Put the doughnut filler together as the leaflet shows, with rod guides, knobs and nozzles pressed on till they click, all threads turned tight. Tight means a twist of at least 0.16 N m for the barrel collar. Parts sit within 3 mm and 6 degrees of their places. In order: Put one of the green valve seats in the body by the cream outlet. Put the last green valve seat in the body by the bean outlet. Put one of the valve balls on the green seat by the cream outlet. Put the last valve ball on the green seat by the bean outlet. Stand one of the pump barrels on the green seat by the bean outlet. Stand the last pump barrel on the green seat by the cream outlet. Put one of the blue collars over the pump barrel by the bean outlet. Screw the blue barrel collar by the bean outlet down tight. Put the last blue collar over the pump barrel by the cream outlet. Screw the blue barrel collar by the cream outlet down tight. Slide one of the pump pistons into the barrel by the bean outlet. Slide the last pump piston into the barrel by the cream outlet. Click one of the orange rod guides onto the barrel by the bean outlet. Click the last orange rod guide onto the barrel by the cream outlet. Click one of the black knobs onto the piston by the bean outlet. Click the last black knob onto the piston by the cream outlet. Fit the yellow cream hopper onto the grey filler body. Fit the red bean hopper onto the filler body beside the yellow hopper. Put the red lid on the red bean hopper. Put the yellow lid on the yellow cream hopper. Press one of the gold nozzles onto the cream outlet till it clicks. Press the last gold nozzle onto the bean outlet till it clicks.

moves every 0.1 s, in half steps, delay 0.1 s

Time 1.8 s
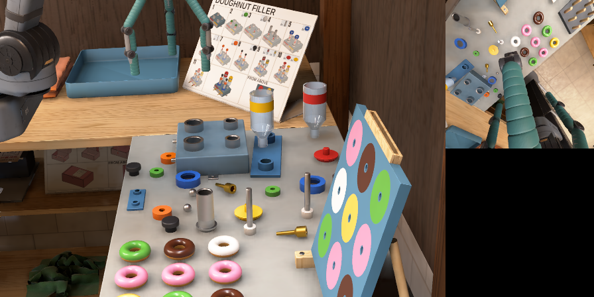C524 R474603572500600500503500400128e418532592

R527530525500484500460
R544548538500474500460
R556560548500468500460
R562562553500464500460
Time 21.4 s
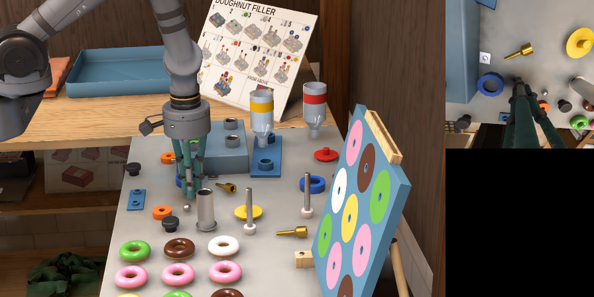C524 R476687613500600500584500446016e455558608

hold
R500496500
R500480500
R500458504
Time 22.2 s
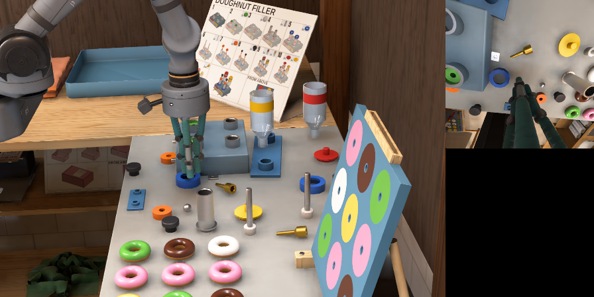C524 R476673617501600500584500446016e447548609

R502466592
R504474596
R504478594
R502482588
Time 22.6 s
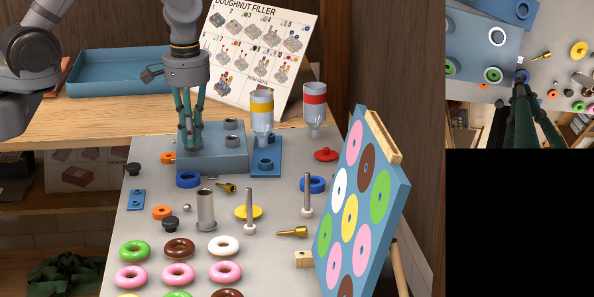C524 R476665636500600500584500446016e443544621

R499500564
R499518534
R501516514
hold
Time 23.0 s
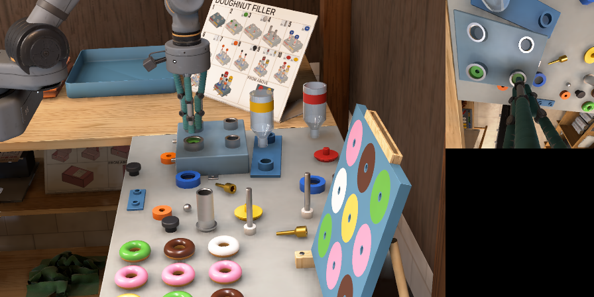C524 R476665651500600499584500446016e444546631

hold
hold
R500512498
R500524498
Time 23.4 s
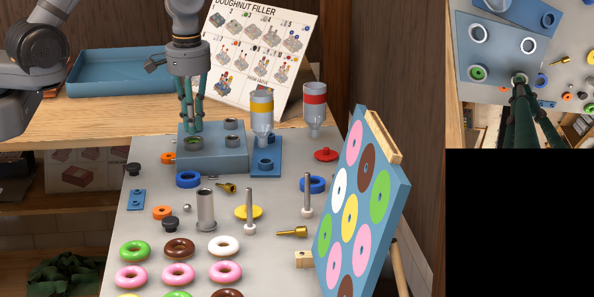C524 R476665651500600500584500446016e444546631

R500524500
R500516500
R500508500
hold
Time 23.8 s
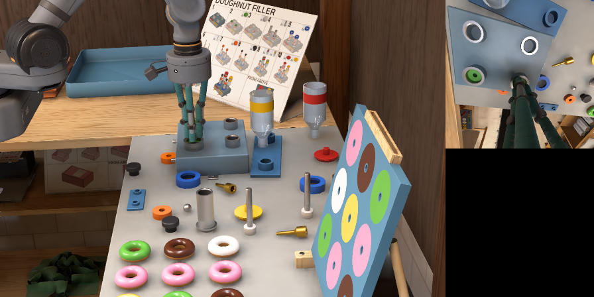C524 R476670651500600500584500446016e447548632

hold
R500500500500500500514
hold
hold
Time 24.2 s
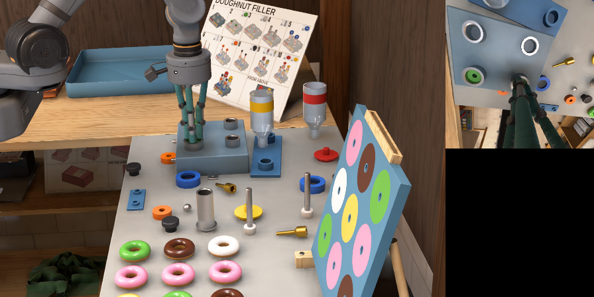C524 R477670651500600500584500446017e447549632

hold
hold
hold
R500496500
R500480498
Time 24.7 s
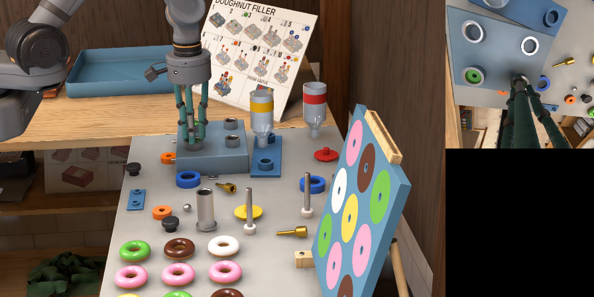C524 R476670651500600500584500446030e447549632

R500466490
R498474458
R497492424
R496508406
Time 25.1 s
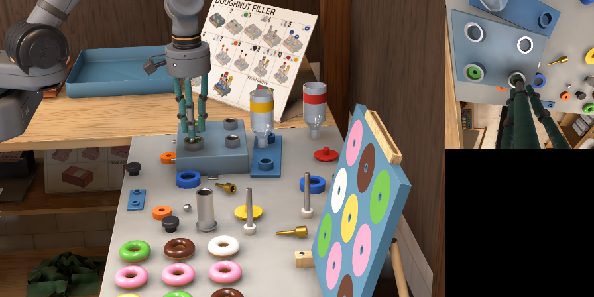C524 R476665647500600500584500446030e444545628

R496516404
R494518404
R494518404
R494520404
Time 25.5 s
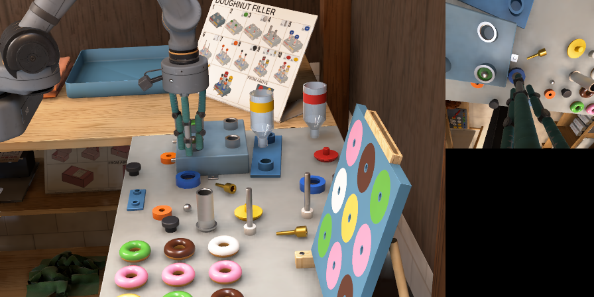C524 R476668626500600500584500446030e444545615

R496520406
R494520406
R496520412
R497526438
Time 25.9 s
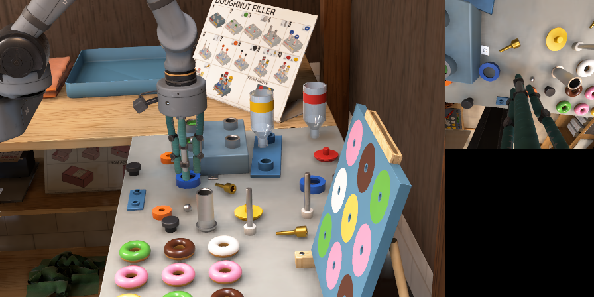C524 R475672605500600500584500446030e446547601

R499530468
R500520490
hold
hold
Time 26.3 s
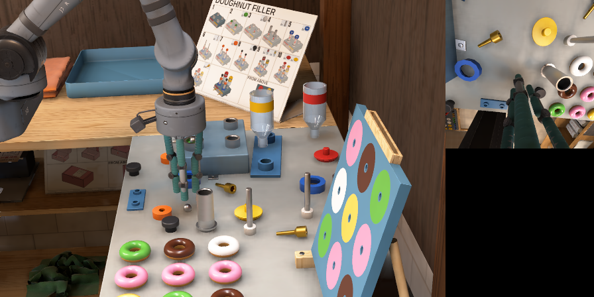C524 R475678596500600500584500446030e448551594

hold
R500518500
R500536500
R500540500
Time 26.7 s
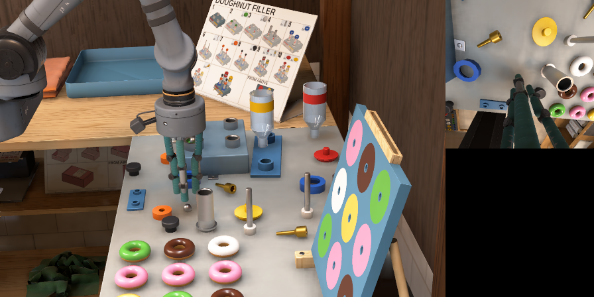C524 R474679596500600500584500446030e449552595

R500536500
R498522500
hold
hold
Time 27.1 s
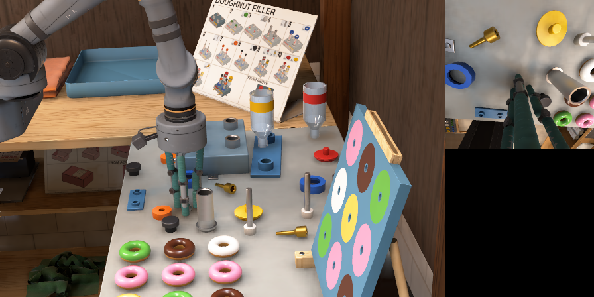C524 R474687595500600500584500446030e454557595

hold
R502500500500500500470
hold
R500500500
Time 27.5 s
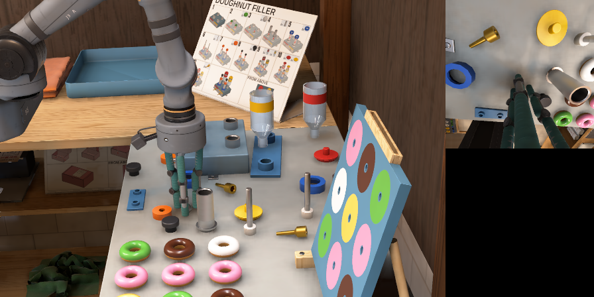C524 R474687595500600500584500446028e454557595

hold
hold
hold
hold
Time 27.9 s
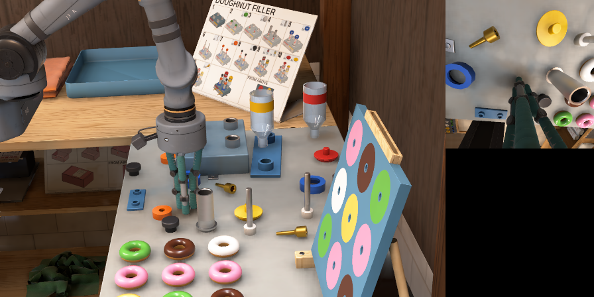C524 R474687595500600500584500446016e454557595

hold
R500496500
R500478502
R500458508
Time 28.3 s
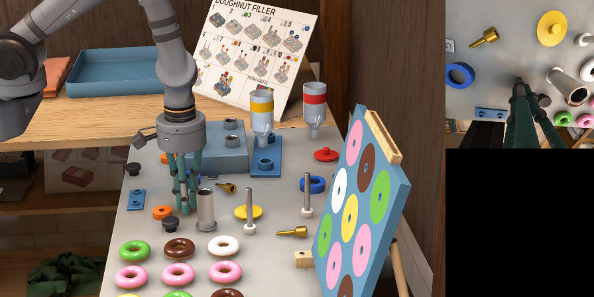C524 R474686595500600500584500446016e454557595

R501444532
R501440560
R502452582
R502468594
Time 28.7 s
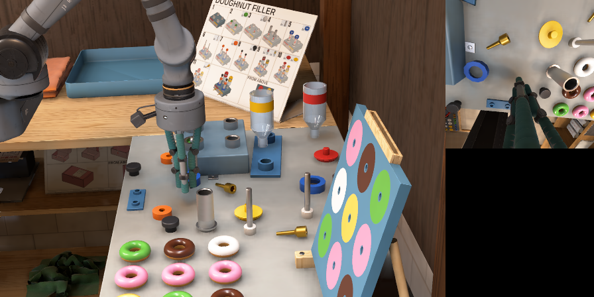C524 R474675602500600500584500446016e447548600

R502474598
R504472598
R504472598
R502474598
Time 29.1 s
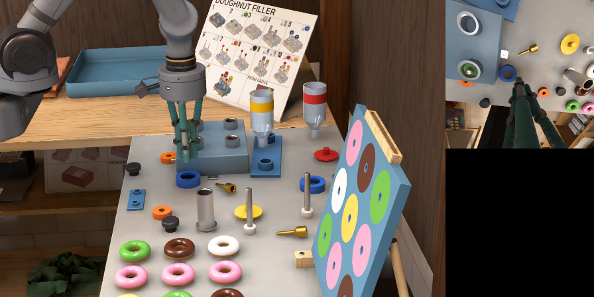C524 R475668624500600500584500446016e444544614

R504474598
R504474596e488498550
R502474596e490502550
R502474596e492502552
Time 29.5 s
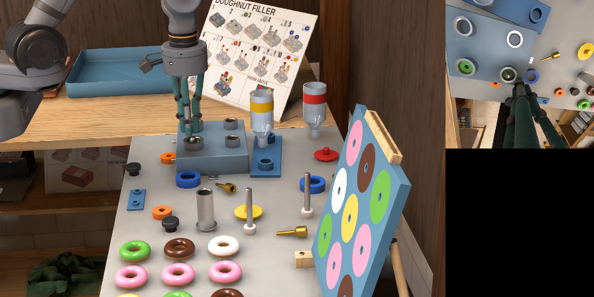C524 R475662646500600499584500446016e442543627

R504474598
R504478598
R504502590
R503530578
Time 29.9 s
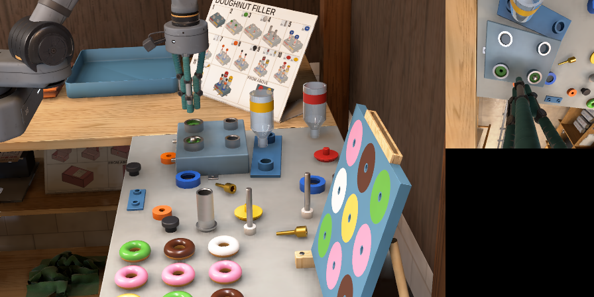C524 R475656667499600500584500446016e440544639

R502544548
R501542518
R500524502
R500508498
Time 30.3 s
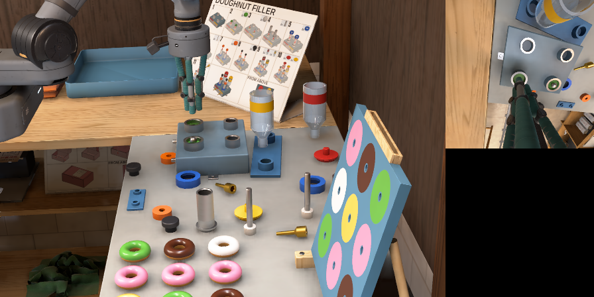C524 R476664679499600499584500446016e444550649

hold
hold
R500512500
R500524500
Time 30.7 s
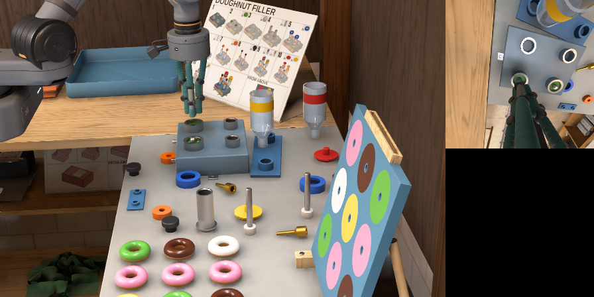C524 R475665679500600500584500446016e444550649

R500524500
R500518500
hold
R500502500
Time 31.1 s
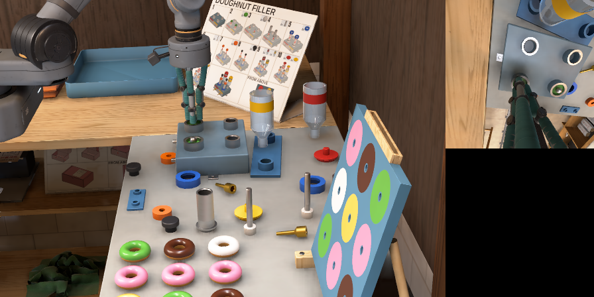C524 R476670679500600500584500446016e446553651

hold
hold
R500500500498500500531
hold
hold
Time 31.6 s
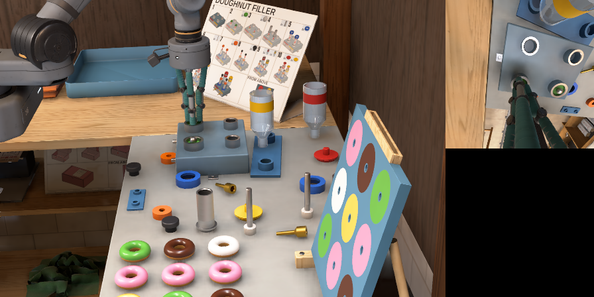C524 R475670679500600500584500446018e446553651

hold
hold
hold
hold
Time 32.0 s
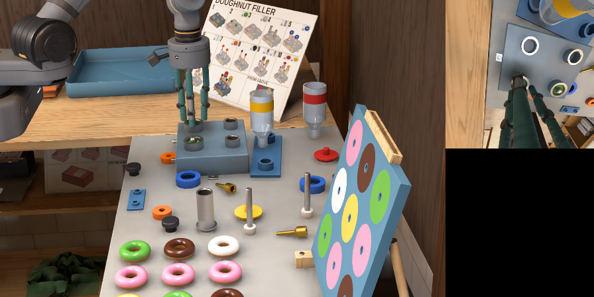C524 R475670679500600499584500446047e446553651

hold
R500488498
R500464494
R503456468
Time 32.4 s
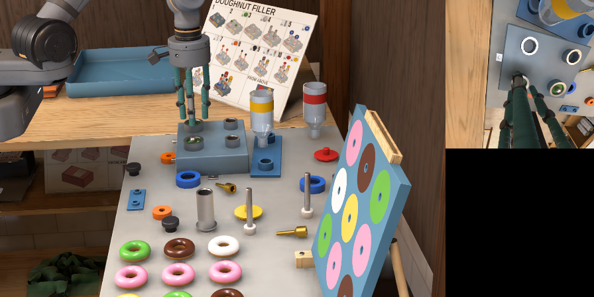C524 R476668678500600499584500446047e446553651

R505468426
R508484398
R511490390
R509494392500500500500
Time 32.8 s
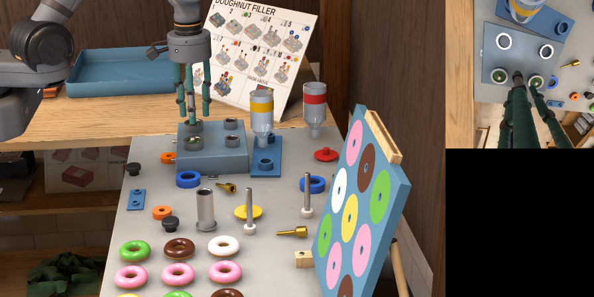C524 R477662662500600500584500446047e443546640

R509494392
R509494392
R509494390
R509494390
